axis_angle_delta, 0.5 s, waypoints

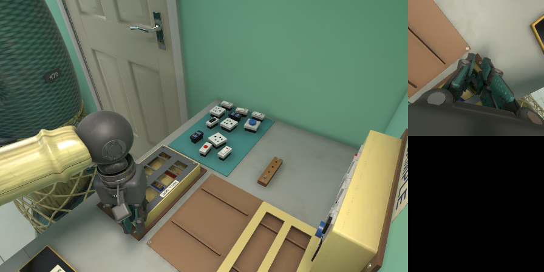R 654 -271 840, 1 -3 -100, -94 -35 0, 16. Camera 924 -485 1321, -31 70 -64, 93 37 -4

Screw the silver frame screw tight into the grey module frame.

position: 1.1 1.3 0.3; rotation: 0.00 0.00 1.00 59.6
